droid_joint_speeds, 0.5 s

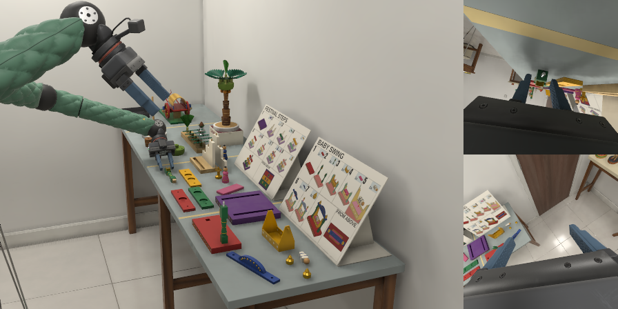R joints 78 108 -48 127 -100 82 47, 504 -669 593, 61 -30 -73, -44 -90 -1, 110. L joints 57 54 -77 69 -44 70 -100, 824 410 27, -5 -82 -57, 100 -5 0, 38. Torso joints 751. Base. Camera 209 -1742 867, 37 87 -33, 92 -39 0

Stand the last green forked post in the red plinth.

[0.00, 0.00, 0.00, 0.00, 0.00, 0.00, 0.00, 0.00, -0.02, -0.02, 0.00, -0.01, -0.01, -0.02, -0.01, 1.00, 0.000, 0.000, 0.000, 0.000]
